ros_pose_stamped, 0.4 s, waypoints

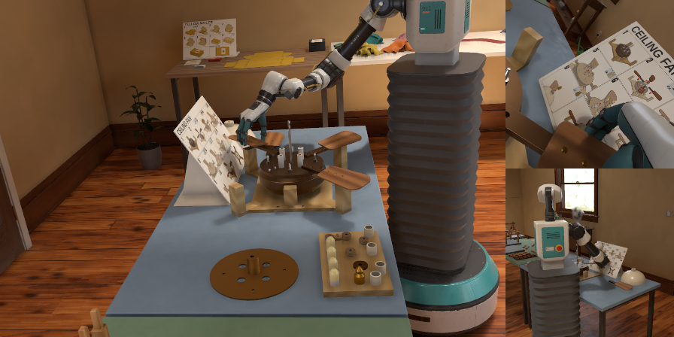R 506 -520 897, 13 -7 -99, 91 -39 14, 70, tips 14 3 124, 23 87 126, 7 88 126, -10 43 56, -22 42 51. Base. Camera 2040 412 1524, -79 -49 -38, -49 87 -9
pose: {position: {x: 0.5057, y: -0.5197, z: 0.8970}, orientation: {x: 0.834, y: 0.547, z: 0.036, w: 0.063}}
gripper: {position: 0.0698}
thumb: {thumb_x: 0.0144, thumb_y: 0.0026, thumb_z: 0.1245}
index: {index_x: 0.0231, index_y: 0.0867, index_z: 0.1259}
middle: {middle_x: 0.0070, middle_y: 0.0882, middle_z: 0.1256}
ring: {ring_x: -0.0103, ring_y: 0.0432, ring_z: 0.0559}
little: {little_x: -0.0220, little_y: 0.0422, little_z: 0.0508}
base: {forward: 0.0000, left: 0.0000, turn_left: 0.000}

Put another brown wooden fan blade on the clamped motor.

pose: {position: {x: 0.5058, y: -0.5197, z: 0.8881}, orientation: {x: 0.834, y: 0.547, z: 0.036, w: 0.063}}
gripper: {position: 0.0548}
thumb: {thumb_x: 0.0161, thumb_y: 0.0279, thumb_z: 0.1235}
index: {index_x: 0.0219, index_y: 0.0747, index_z: 0.1257}
middle: {middle_x: 0.0060, middle_y: 0.0761, middle_z: 0.1233}
ring: {ring_x: -0.0104, ring_y: 0.0434, ring_z: 0.0558}
little: {little_x: -0.0215, little_y: 0.0418, little_z: 0.0512}
base: {forward: 0.0001, left: 0.0000, turn_left: 0.000}
